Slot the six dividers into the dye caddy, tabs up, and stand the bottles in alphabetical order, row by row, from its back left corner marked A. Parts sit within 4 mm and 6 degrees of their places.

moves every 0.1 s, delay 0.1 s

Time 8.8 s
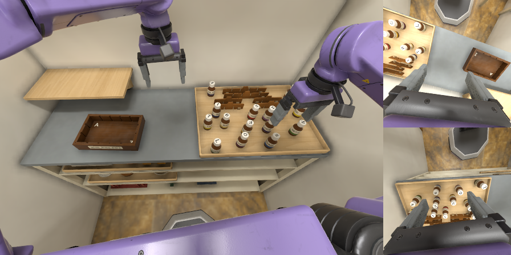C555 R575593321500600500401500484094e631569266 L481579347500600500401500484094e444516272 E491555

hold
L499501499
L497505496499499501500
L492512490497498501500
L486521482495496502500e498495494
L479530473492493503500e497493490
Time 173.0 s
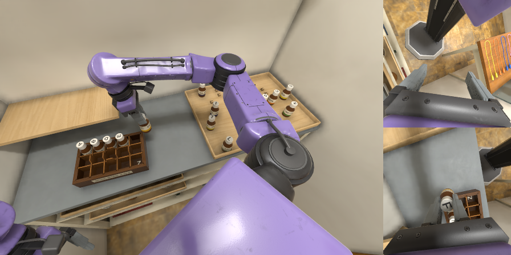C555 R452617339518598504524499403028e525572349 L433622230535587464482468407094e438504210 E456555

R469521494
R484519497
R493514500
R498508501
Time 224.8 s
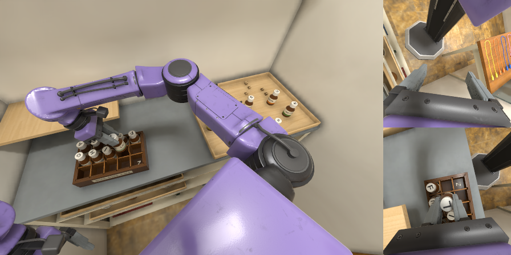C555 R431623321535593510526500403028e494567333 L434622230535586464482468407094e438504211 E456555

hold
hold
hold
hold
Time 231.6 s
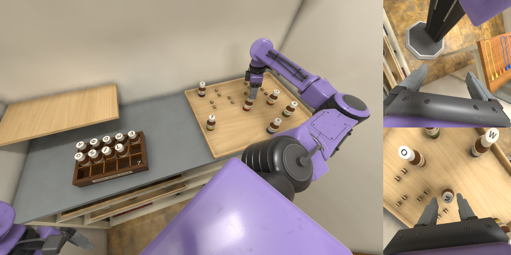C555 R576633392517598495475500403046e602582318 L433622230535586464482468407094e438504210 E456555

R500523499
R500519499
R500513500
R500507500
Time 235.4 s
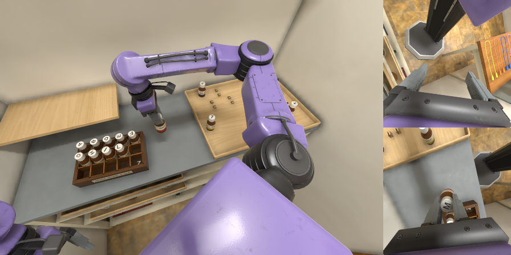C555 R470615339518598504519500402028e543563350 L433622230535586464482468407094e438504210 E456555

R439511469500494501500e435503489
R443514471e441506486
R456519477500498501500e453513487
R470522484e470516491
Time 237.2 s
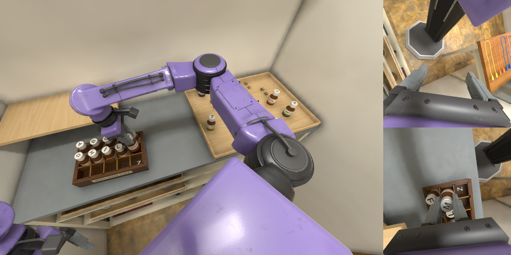C555 R442628324516599504527499404028e513570345 L433621230535586464482468407094e438504210 E456555

R500523500e499515500 Le500499500
R500524499e498518499
R500524499
R500519500
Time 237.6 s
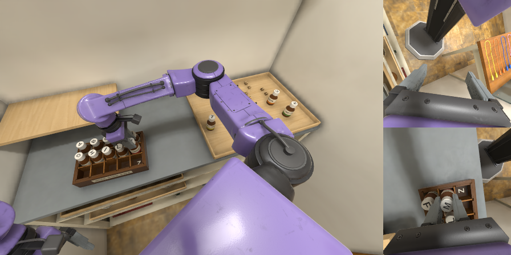C555 R442636324517599504527499404028e513575345 L433622230535586464482468407094e438504210 E456555

R501514500
R500507500
hold
hold
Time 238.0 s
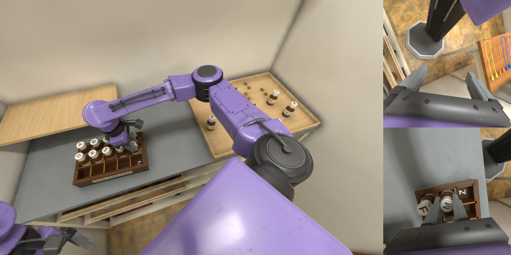C555 R442641324516599504527500404028e513578345 L433622230535586464482468407094e438504211 E456555

hold
R500501500500500500510
R500501500500500500509
hold
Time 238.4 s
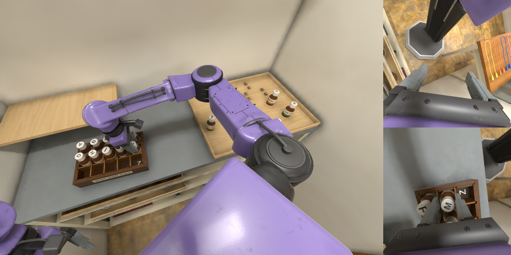C555 R442641324516599504527500404038e513578345 L433622230535586464482468407094e438504211 E456555

hold
R500497500
R500485500
R502471501
R511457504e512476505
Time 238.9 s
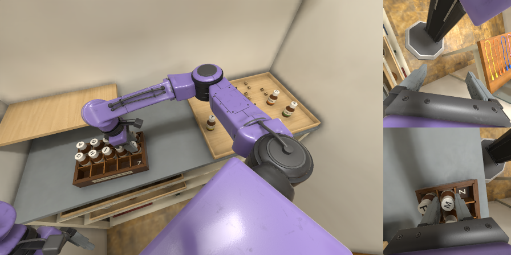C555 R442639324516599504527500404037e513577345 L433622230535586464482468407094e438504211 E456555

R523451509e526473509
R538455515e540477512
R550464520499500501509e554482513
R558475523e562489511
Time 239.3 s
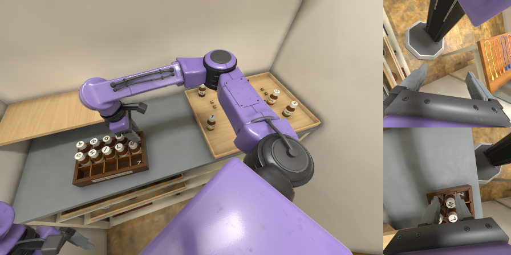C555 R450623328516599505527500404037e520568348 L433622230535586464482468407094e438504210 E456555

R562482525499500501500e568494507
R564487525e570499502
R565490524500500501500e571502496
R565493524e571504490
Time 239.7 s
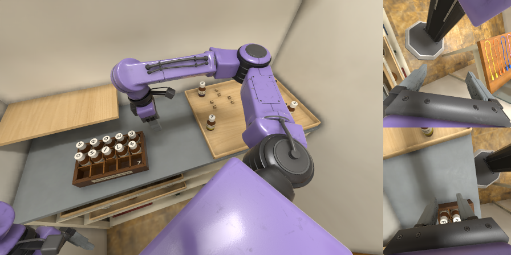C555 R471617336513599504527500404046e543566351 L433622230535586464482468407094e438504210 E456555

R565495524499500501500e571507484 Le501500500
R565497524e569511479
R566498524499500501500
R566500523
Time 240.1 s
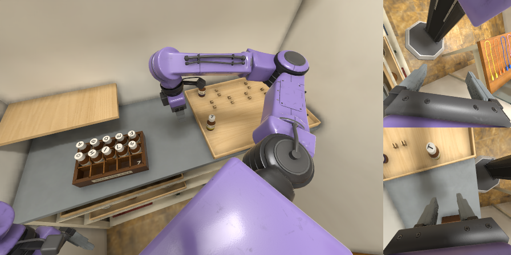C555 R493615344511599503527500404046e568568346 L433622230535586464482468407094e438504210 E456555

R566500523500500501500
R566500522
R567500522499500501500
R567500521
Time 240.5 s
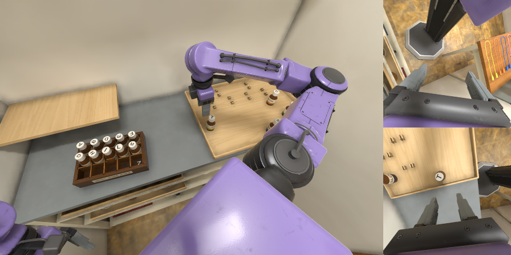C555 R516615352509600503527500404046e589572333 L433622230535586464482468407094e437504211 E456555

R567500521499500501500
R567501520
R567501520500500501500
R568501519500500501500
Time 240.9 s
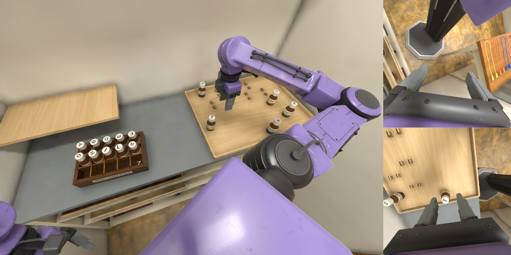C555 R538615359507600502527500404046e603576317 L433622230535586464482468407094e437504211 E456555

R568500519500500501500e516519462
R568500518499500501500
R568500518499500501500
R568501518
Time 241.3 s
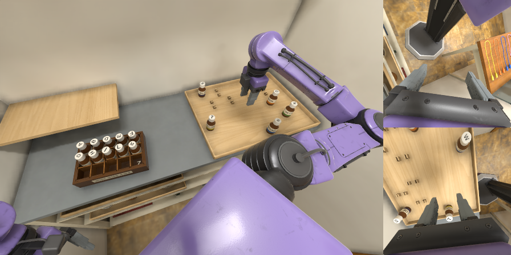C555 R561615366505600501527500404046e609581304 L433622230535586464482468407094e438504211 E456555

R568502517500500501500
R569503517500500501500
R569504516500500501500
R569506515500500501500
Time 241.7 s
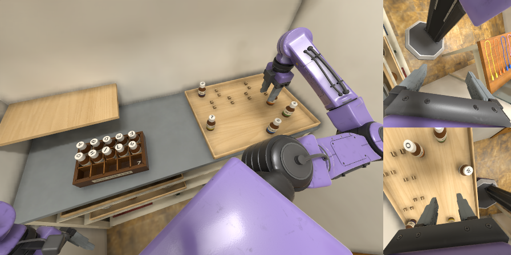C555 R581615371503600501527500404046e611586297 L433622230535586464482468407094e438504211 E456555

R568508515e498509501
R568511515500500501500e497508505
R566514515e495509511
R563520513e492515514
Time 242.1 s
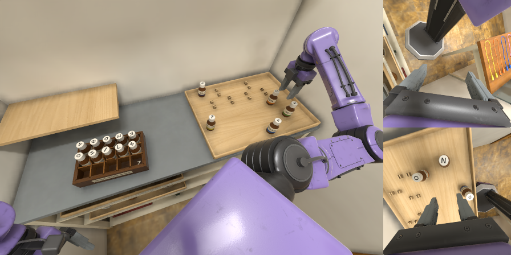C555 R607618378500600500527500404046e610589297 L433622230535586464482468407094e438504211 E456555

R556526512
R541531508500500499500
R526530505
R513524502
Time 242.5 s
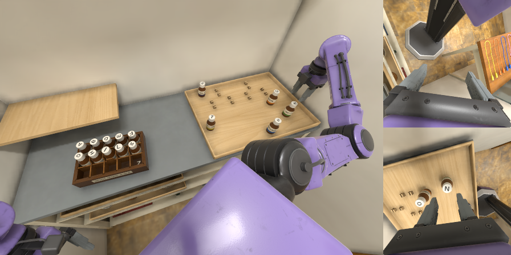C555 R624627381499600499527500404046e607594302 L433622230535586464482468407094e438504210 E456555

R506515501
R502508500
hold
hold
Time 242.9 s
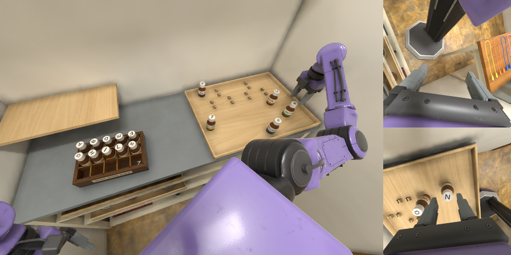C555 R627632382500600500527500404046e606596303 L433622230535586464482468407094e438504210 E456555

hold
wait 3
R499508499500501501500
R500516499
R500523499
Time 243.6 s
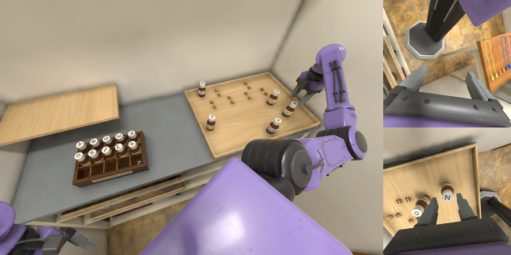C555 R627634382500600500527500404046e606597303 L433622230535586464482468407094e438504210 E456555

R500524500e496512498
R500520499e496511498
R500514500
hold
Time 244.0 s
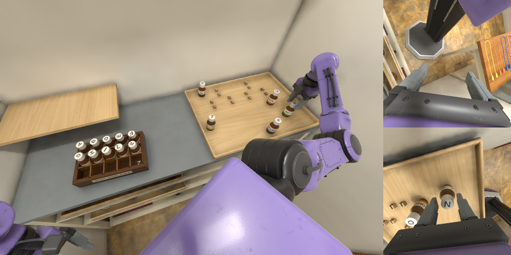C555 R627641381500600500526500404046e605600302 L433622230535586464482468407094e438504210 E456555

hold
hold
R500500499500500500460
R500500500500500500460
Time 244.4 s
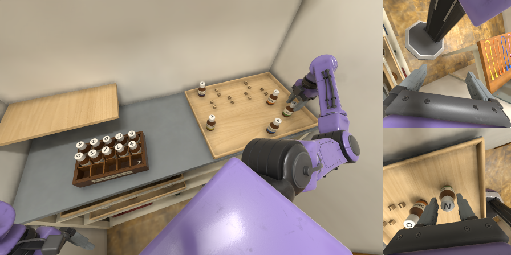C555 R627643382500600500527500404041e605601302 L433622230535586464482468407094e438504210 E456555

R500500500500500500472
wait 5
R499486500
R497471499
R487453497
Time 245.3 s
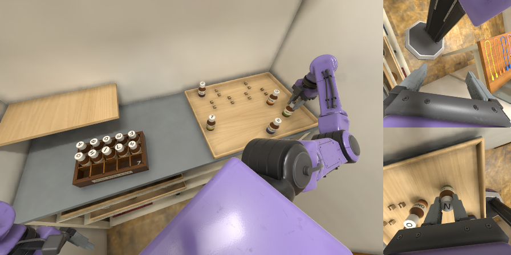C555 R627642381500600500527500404028e605600302 L433622230535586464482468407094e438504210 E456555

R473445493e510478494
R454447490e510479490
R439456486
R428468484
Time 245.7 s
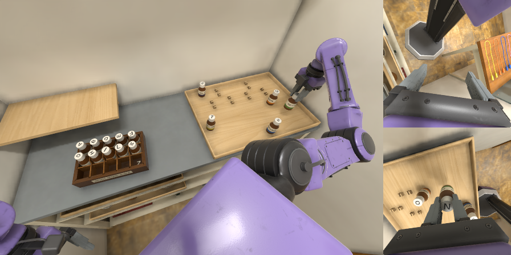C555 R619625380500600501526501404028e608594300 L433622230535586464482468407094e438504211 E456555

R422478482
R419485481
R418490480
R418493479e500487508
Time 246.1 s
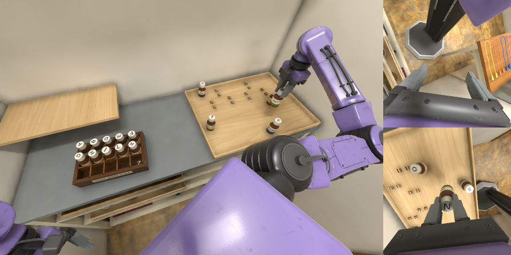C555 R594616374501600501527500404028e611586296 L433622230535586464482468407094e438504211 E456555

R419496479
R419498478
R419499478
R418499477
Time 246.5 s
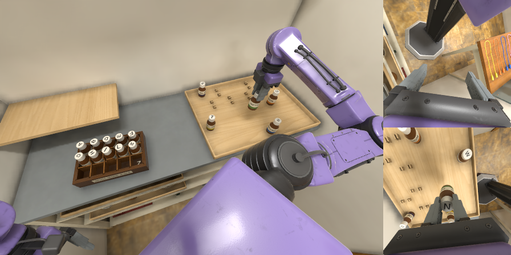C555 R566614368500600500526500404028e611582300 L433622230535586464482468407094e438504211 E456555

R418500476
R419500475
R420500475
R420500474
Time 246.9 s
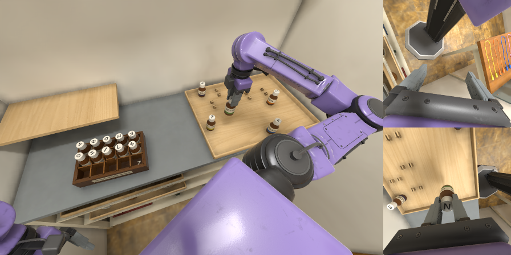C555 R539614360500600500527500404028e606576313 L433622230535586464482468407094e438504211 E456555

R420500473
R420500472
R421500471
R421500470
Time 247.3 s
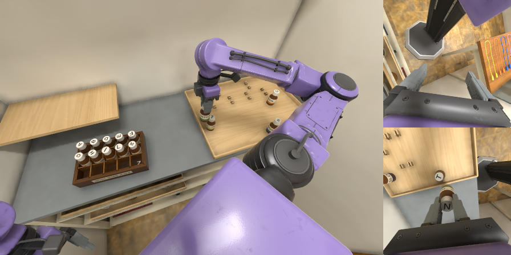C555 R511614351500600500527500404028e592572331 L433622230535587464482468407094e438504210 E456555

R421500469
R422499468
R422499468501500501500e419490526
R422499467e417493518
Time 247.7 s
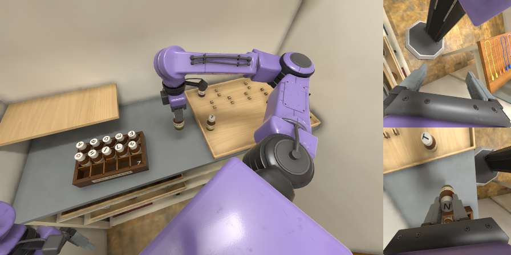C555 R485614340501600500527500404028e568568346 L433622230535587464482468407094e438504210 E456555

R422499466
R423500465
R423500464500500501500e419494493
R424500464e420496485
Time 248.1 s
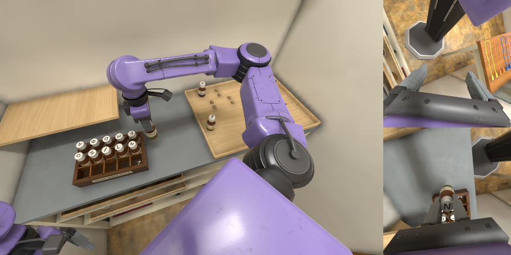C555 R458614329501600500527500404028e539564350 L433622230535586464482468407094e438504210 E456555

R424499463e421498477
R424499463e425499470
R424499462e427500462
R424500462e430501454
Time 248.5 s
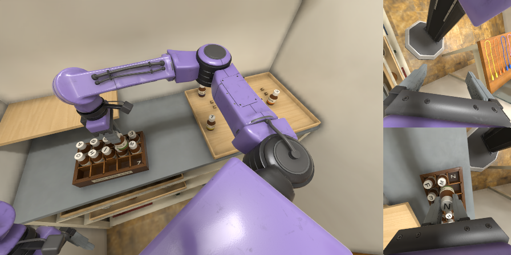C555 R433614317501600500527500404028e511563344 L433622230535586464482468407094e438504210 E456555

R425501463e433503446
R431509465e442509443
R441517469e452514444
R460525479
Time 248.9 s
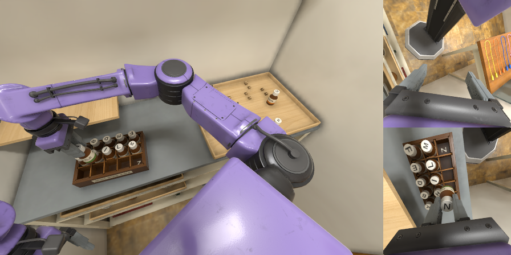C555 R407615304502600500527499404028e488564326 L433622230535587464482468407094e438504211 E456555

R477527489
R490522497
R496515500
R499508501
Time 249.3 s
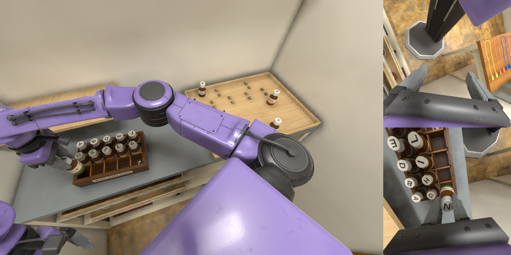C555 R397623299501600500527500404028e479569315 L434622230535586464482468407094e438504211 E456555

R500503500
hold
hold
hold
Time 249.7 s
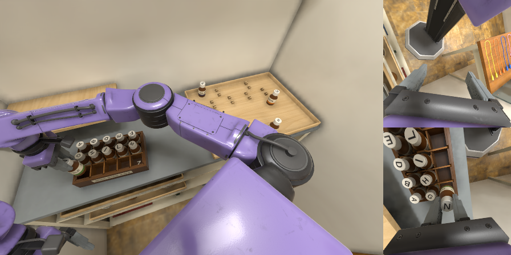C555 R397626298500600500527500404028e479570315 L433622230535586464482468407094e438504210 E456555

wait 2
R500504500
R499508500
R500513500
R500515500
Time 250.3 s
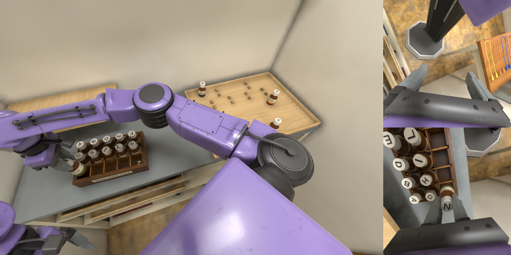C555 R396627299500600500527500404028e479571315 L433622230535586464482468407094e438504210 E456555

R500519500e501513502 Le500500500
R500522500
R500525500500500501500
R500524500
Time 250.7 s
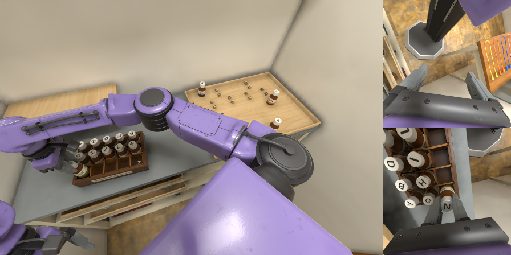C555 R396633299500600500527500404028e479574315 L433622230535586464482468407094e438504210 E456555

R500519500
R501513500
R500507500
hold
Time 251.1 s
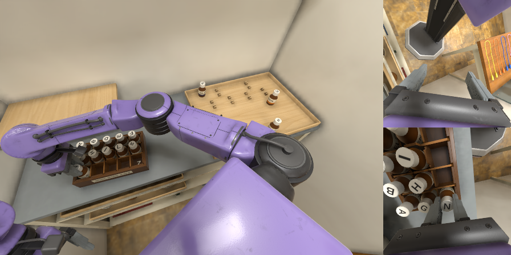C555 R396640299499600500527500404028e479577314 L433622230535586464482468407094e438504210 E456555

hold
hold
R500501500500500500510
R500501500500500500509
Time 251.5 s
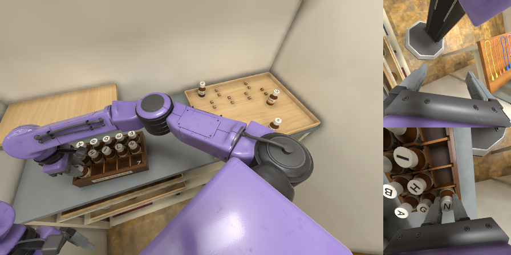C555 R396641299499600500527500404028e479578314 L433622230535586464482468407094e438504211 E456555

hold
hold
R500497500
R500485500
R503470501
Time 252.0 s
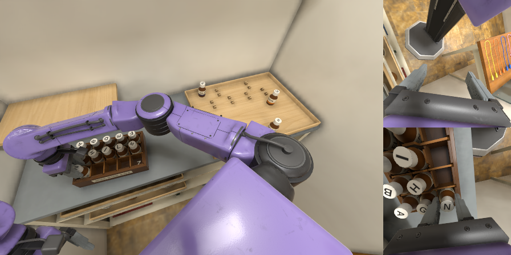C555 R396641299499600500527500404037e479578314 L433622230535586464482468407094e438504210 E456555

R514455507e511479520
R529448514
R548452524500500499500
R562462531500500498509e551475553
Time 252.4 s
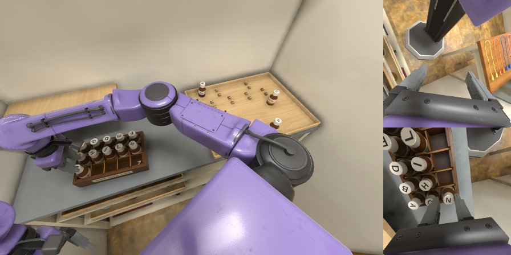C555 R400628301499600501527501404037e483572321 L434622230535586464482468407094e438504211 E456555

R572474535e561482553
R576482536500500497500e567488548
R578488536e569493541
R578492536500500496500e573495534
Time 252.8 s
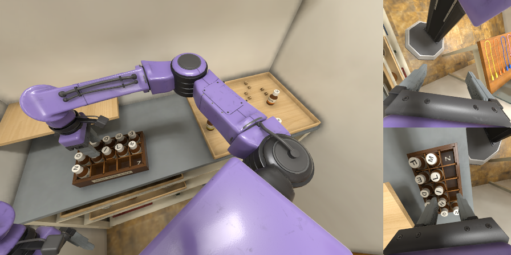C555 R422617312499600501527501404046e502564339 L433622230535586464482468407094e438504210 E456555

R578495537e573497526
R578497537500500496500e575499519
R579499537500500496500e577502512
R579500537500500496500e579505505
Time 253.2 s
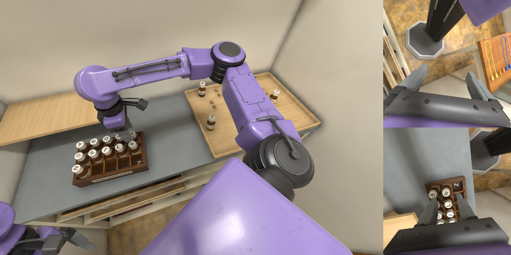C555 R449615324501600501527501404046e528563349 L433622230535586464482468407094e438504210 E456555

R579500537500500496500e581508498
R578500537e579509490
R578501536500500496500e577510483
R578501537e573513476
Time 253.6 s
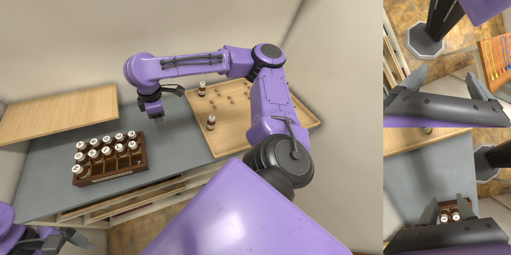C555 R475615337504600502527500404046e556566349 L433622230535586464482468407094e438504210 E456555

R578501537501499496500
R578500537
R578500537501500497500
R578500536500500497500
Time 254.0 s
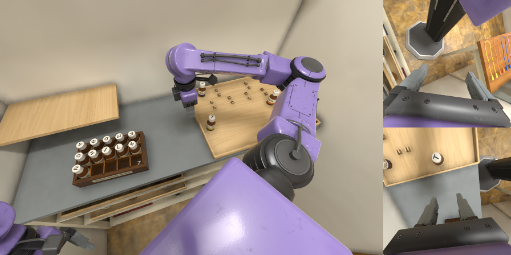C555 R498615348507600502527500404046e581570340 L433622230535586464482468407094e438504211 E456555

R579501537500500497500
R579501537500500496500
R579500537
R579500537501500497500
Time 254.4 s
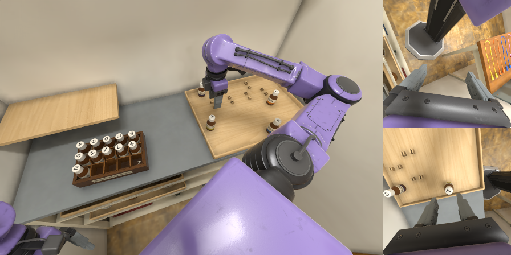C555 R528615363509600503527500404046e597575325 L433622230535586464482468407094e438504211 E456555

R579500537501500497500
R579501537501500497500
R579502537501500497500
R579503538501500497500
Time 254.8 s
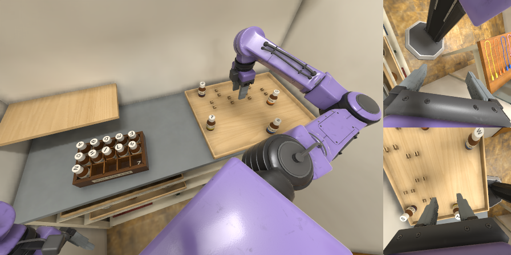C555 R551615374511599503527500404046e605579315 L433622230535586464482468407094e438504211 E456555

R579505537501500497500
R578507537501500497500
R578511536501500497500
R576515536501500497500
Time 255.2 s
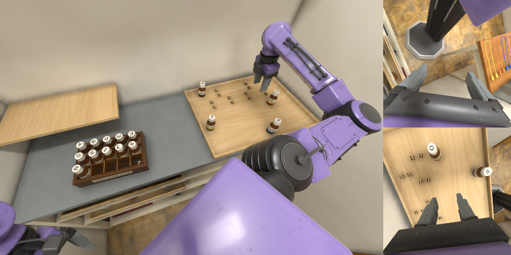C555 R581616389514599504527500404046e606582312 L433622230535586464482468407094e438504211 E456555

R571522533
R562528529
R544531520
R527530512502500498500
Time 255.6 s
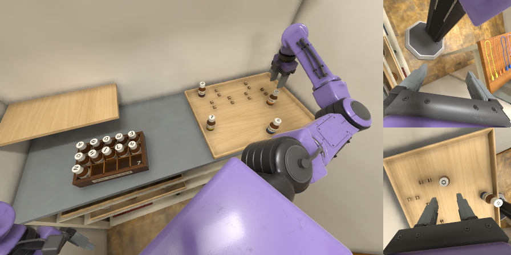C555 R605623400515599503527499404046e603583316 L433622230535586464482468407094e438504210 E456555

R513523505
R505515502
R502507501e499506501
Re499505501
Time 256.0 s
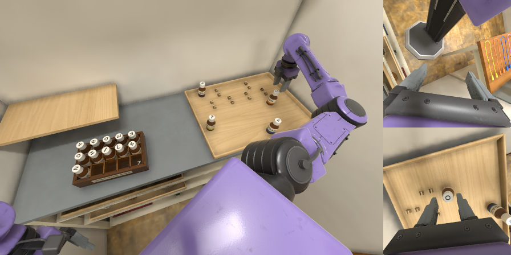C555 R612632403517599504527500404046e602584317 L433622230535586464482468407094e438504211 E456555

hold
hold
R500500499
hold
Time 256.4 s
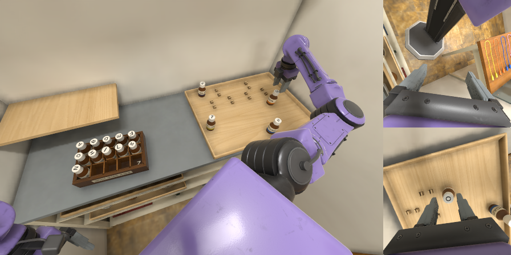C555 R612632403517598505527500404046e602585317 L433622230535586464482468407094e438504210 E456555

hold
hold
R500509499
R501517498
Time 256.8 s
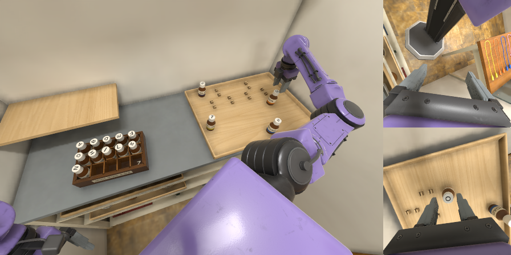C555 R612632403517598505527500404046e602585317 L433622230535586464482468407094e438504210 E456555

R501523498
R501524499
R500520500500500501500
R500514500
